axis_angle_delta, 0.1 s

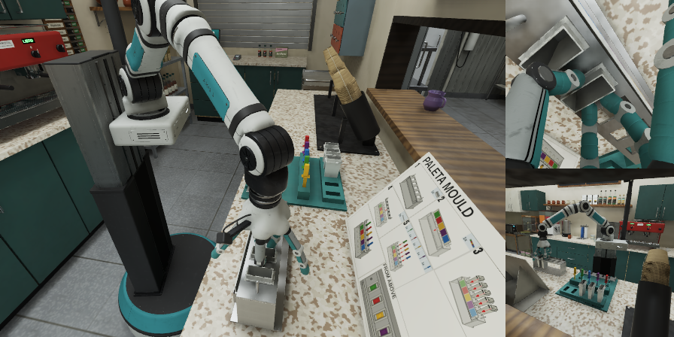R 441 -516 121, 1 4 -100, 24 97 4, 24, tips 0 -22 147, 100 -33 140, 11 16 147, -12 16 146, -89 -29 145. Base. Camera 403 -874 561, 3 84 -54, 100 -4 0

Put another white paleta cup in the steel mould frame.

position: 0.0 0.0 0.0; gripper: 3.1; thumb: 0.0 -0.4 0.0; index: 0.0 0.0 0.0; middle: 0.2 0.2 0.0; ring: -0.3 0.2 0.0; little: -0.1 0.0 -0.1
base: 0.0 0.0 0.0
